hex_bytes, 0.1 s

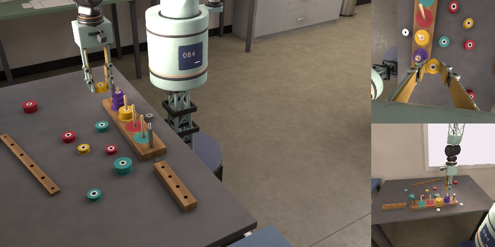R -330 633 1224, -1 100 -1, -88 -1 -48, 48. Base. Camera 1574, -1 56 83, 100 1 0

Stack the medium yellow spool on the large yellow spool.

8E476E7B4800800800C7E800800800
